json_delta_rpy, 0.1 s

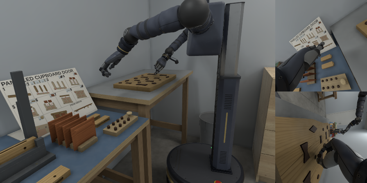R 375 -178 893, 64 15 -76, -22 98 1, 5, tips 15 33 124, 15 61 125, 6 45 64, -10 42 57, -22 41 52. L 467 385 973, 0 0 -100, -100 0 0, 0, tips 64 -96 80, 23 -81 105, 5 -84 111, -13 -78 106, -32 -69 91. Base. Camera 92 1173 1133, 30 -91 -27, -95 -30 -5

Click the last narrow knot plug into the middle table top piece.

{"right": {"position": {"x": 2.4, "y": -0.8, "z": 1.1}, "rotation": {"roll": -0.7, "pitch": 5.0, "yaw": -0.6}, "grip": 0.00}}
